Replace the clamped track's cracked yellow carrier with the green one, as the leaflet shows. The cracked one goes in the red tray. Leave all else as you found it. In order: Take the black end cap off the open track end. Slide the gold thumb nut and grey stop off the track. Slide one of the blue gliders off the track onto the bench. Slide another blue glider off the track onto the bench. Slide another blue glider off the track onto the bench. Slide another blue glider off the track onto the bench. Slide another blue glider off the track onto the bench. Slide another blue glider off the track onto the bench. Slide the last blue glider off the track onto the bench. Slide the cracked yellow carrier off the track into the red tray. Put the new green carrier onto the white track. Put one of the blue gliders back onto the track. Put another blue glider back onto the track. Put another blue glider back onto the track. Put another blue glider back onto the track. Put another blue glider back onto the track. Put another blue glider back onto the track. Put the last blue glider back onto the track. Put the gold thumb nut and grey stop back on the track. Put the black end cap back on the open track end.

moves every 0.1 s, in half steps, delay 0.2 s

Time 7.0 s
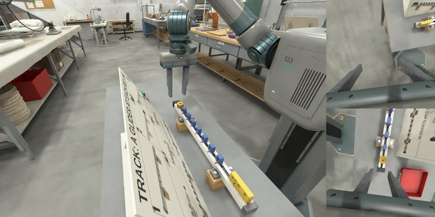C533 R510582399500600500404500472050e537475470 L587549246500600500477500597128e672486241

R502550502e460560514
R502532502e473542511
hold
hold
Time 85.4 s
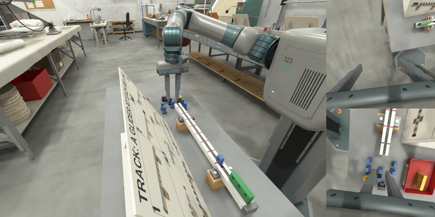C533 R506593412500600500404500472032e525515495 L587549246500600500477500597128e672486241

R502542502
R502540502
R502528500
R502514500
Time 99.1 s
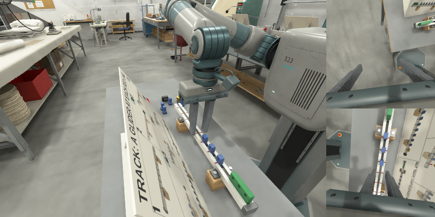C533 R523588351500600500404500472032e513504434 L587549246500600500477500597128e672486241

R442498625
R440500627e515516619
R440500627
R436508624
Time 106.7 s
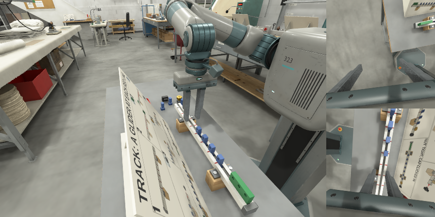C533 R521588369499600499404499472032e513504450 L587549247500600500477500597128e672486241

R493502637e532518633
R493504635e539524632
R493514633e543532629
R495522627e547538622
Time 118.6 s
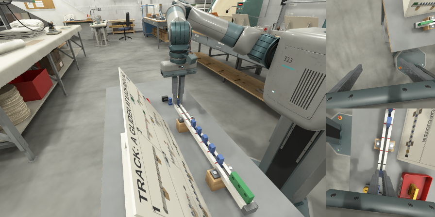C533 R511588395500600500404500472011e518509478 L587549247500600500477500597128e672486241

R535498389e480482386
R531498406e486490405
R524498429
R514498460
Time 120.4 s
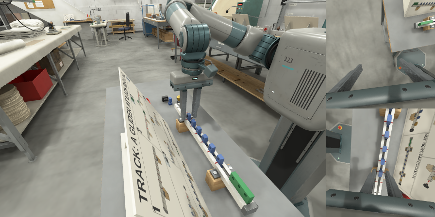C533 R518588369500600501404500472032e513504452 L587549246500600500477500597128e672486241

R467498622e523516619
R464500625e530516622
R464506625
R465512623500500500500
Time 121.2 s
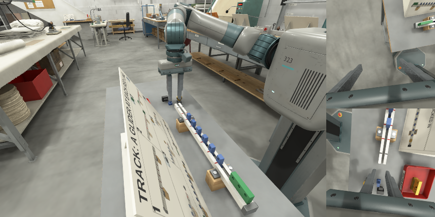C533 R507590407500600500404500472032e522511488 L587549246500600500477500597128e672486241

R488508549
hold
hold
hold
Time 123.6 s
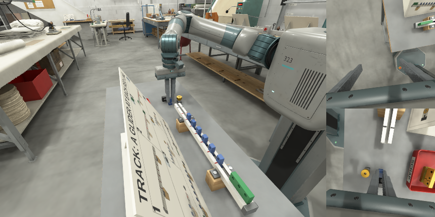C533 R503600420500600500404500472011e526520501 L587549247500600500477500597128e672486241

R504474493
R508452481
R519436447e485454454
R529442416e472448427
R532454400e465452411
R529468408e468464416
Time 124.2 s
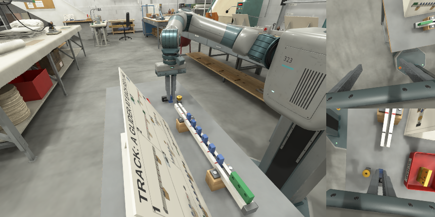C533 R504595417500600500404500472011e526517498 L587549247500600500477500597128e672486241

R522482433
R515490458
R511496476
R507498483
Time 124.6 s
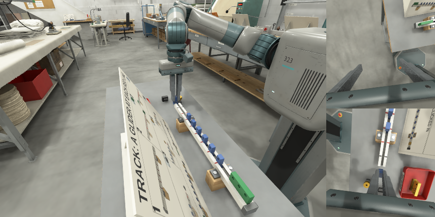C533 R509588401500600501404500472011e521509484 L587549246500600500477500597128e672486241

hold
hold
hold
hold
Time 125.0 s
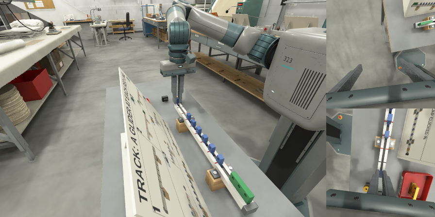C533 R510588397500600500404500472011e519509481 L587549247500600500477500597128e672486241

hold
R508498481
R515498458
R525498427
R529498408e476482407
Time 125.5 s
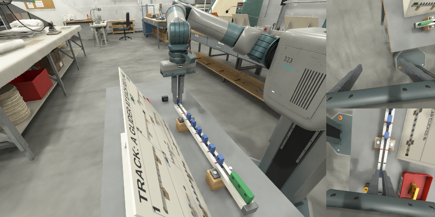C533 R510588397500600500404500472011e519509480 L587549246500600500477500597128e672486241

R528498412
R522498429
R517498458
hold
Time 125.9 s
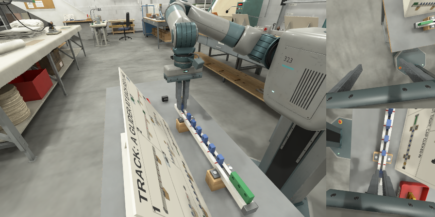C533 R514588383500600501404500472011e515506466 L587549246500600500477500597128e672486241

hold
hold
hold
hold
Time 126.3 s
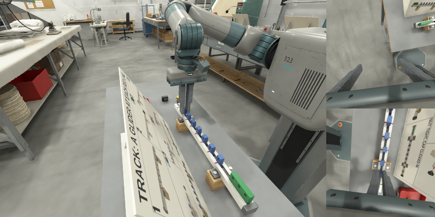C533 R516588378500600500404500472011e514505461 L587549246500600500477500597128e672486241

hold
hold
R501500504
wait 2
R501498504500500502521
hold
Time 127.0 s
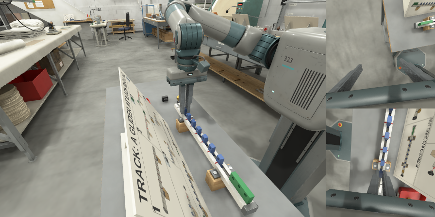C533 R516588378500600500404500472011e514506461 L587549246500600500477500597128e672486241

hold
hold
hold
hold
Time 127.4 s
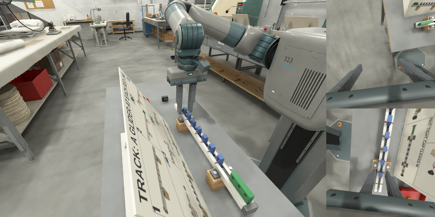C533 R516588378499600500404499472032e514505462 L587549246500600500477500597128e672486241

R493498525500500500510
R485496554
R476496591500498500500
R472496617500492500500e530518614
R481502633500472498500e538528626
R497508638500450498500e545536631
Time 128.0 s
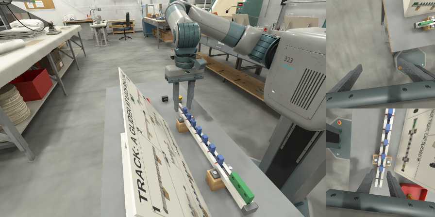C533 R514588385499600500404499471042e516507469 L587549246500600500477500597128e672486241

R513516639500434500500e552548629
R522518635502430500500e558546626
R521518617502438500500e556540605
R518512591502452500500
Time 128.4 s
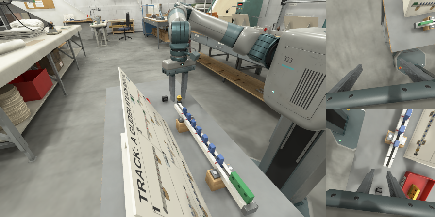C533 R512590410500600499416499446042e526514497 L587549246500600500477500597128e672486241

R512506553502470498500
R507502526
hold
R500500502500500500500
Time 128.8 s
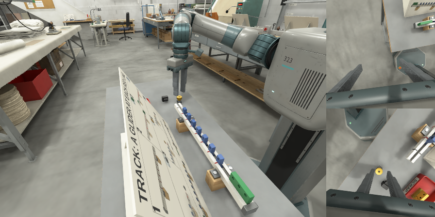C533 R515592424499600499433499426042e532518507 L587549247500600500477500597128e672486241

hold
R502498500
R502508500
R502524500500498500500
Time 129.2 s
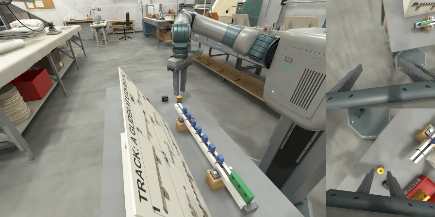C533 R515592425500600500434500425042e532519508 L587549246500600500477500597128e672486241

R502540500500496500500
R502546502500494500500
R502538502
hold
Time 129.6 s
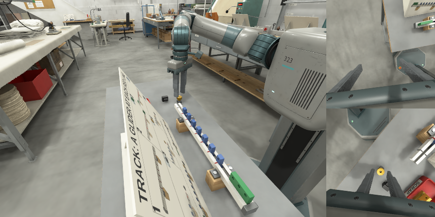C533 R515596424500600500435500424042e531522508 L587549246500600500477500597128e672486241

R502508500
hold
R502500500500498500500
hold
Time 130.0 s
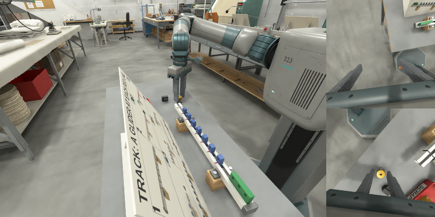C533 R515600425500600500436500423042e531523508 L587549247500600500477500597128e672486241

hold
R502498500500500500460
R502498500500500500460
R502498502500500500466
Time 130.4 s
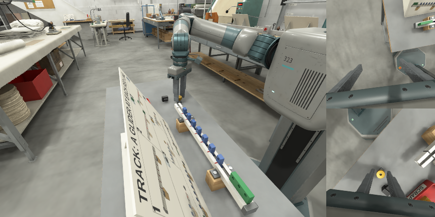C533 R515600424500600500437500422042e531523508 L587549247500600500477500597128e672486241

hold
R502498502
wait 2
R501480496
R498464489
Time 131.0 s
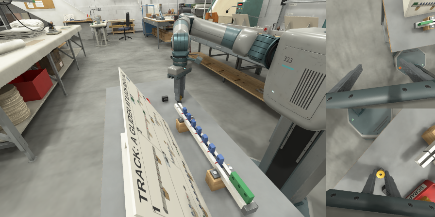C533 R515600425500600500437500423026e531523508 L587549247500600500477500597128e672486241

R489448463500502502500e483464464
R482446437500504502500e468456438
R472452415e454456413
R470462404500504500500e452464407
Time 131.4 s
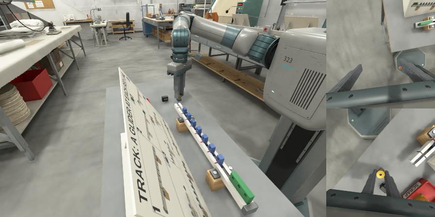C533 R514595421500600500436500423026e530521506 L587549247500600500477500597128e672486241

R477474412500504500500e458470414
R486482426
R499488447
R505494464
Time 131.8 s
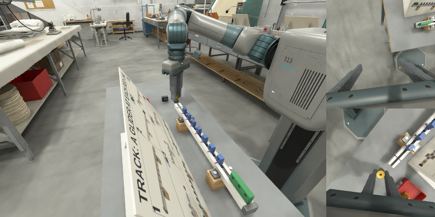C533 R509589406500600501434501424026e523514491 L587549246500600500477500597128e672486241

R507496475
R506498481
R504498489
hold
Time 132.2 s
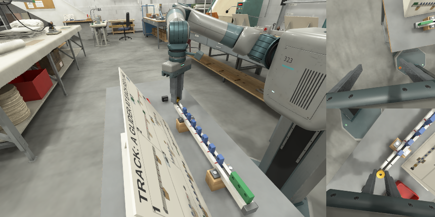C533 R510588399500600501434500425026e519512484 L587549246500600500477500597128e672486241

hold
hold
R507498483
R513498466
R516498450
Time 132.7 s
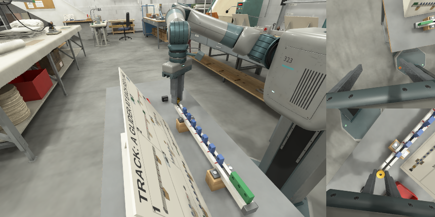C533 R510588398500600500434500425026e519512482 L587549246500600500477500597128e672486241

R516498450498506500500
R513498464498530500500e493484464
R507498483498560502500
R503498496500594502500
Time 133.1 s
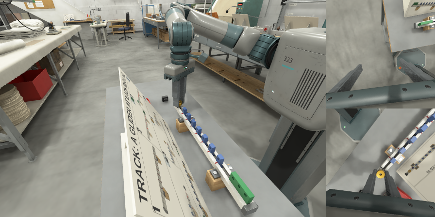C533 R512588391500600501434500425026e516511475 L587549246500600500477500597128e672486241

R502498502500614502500
R500498502500626500500e508474491
R502498502500630500500
R502498502500632500500e512464490
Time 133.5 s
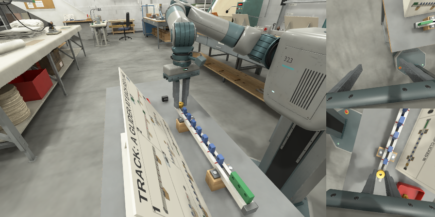C533 R513588389500600500408500461026e517507473 L587549246500600500477500597128e672486241

R502498502500632502500
R502498502500630502500
R502498502500630500500e513466486
R502498502500630500500
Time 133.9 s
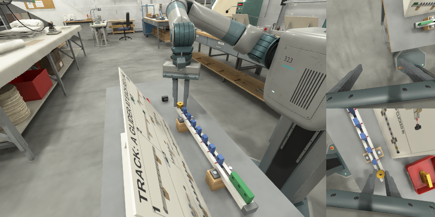C533 R513588389500600500407500536026e519502472 L587549246500600500477500597128e672486241

R502498502502632500500
R502498502502632500500e516460481
R502498502502632500500
R502498502502632500500
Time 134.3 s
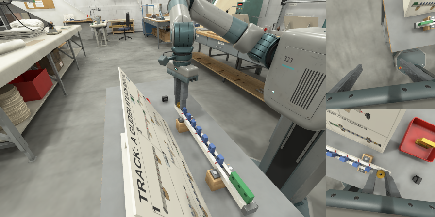C533 R513588389500600500466500594026e522495469 L587549246500600500477500597128e672486241

R502498502502632500500e521458478
R502498502500632500500
R502498502500630500500e524454474
R502498502502618500500
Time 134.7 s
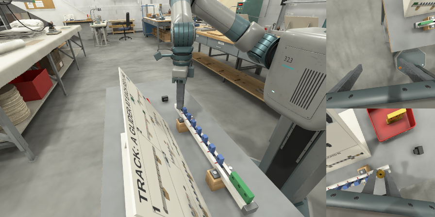C533 R513588389500600500532500595026e524490467 L587549246500600500477500597128e672486241

R502496502502602500500
R501496506502568500500
R498496508500536500500
hold
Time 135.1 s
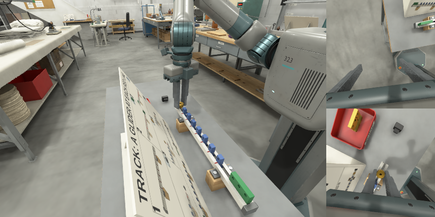C533 R513588389500600500585500552026e528482463 L587549246500600500477500597128e672486241

hold
hold
hold
R498498508500500500515
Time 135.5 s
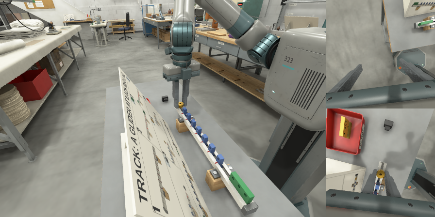C533 R513588389500600500592500538026e529481463 L587549246500600500477500597128e672486241

hold
hold
hold
hold
hold
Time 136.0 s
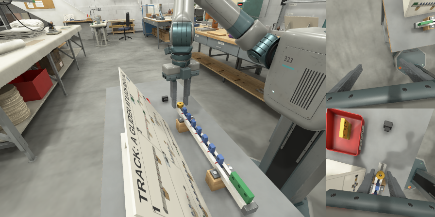C533 R512588390500600500592500538041e529481463 L587549247500600500477500597128e672486241

hold
R500478512500500500508
R493462527
R478470561500504500500
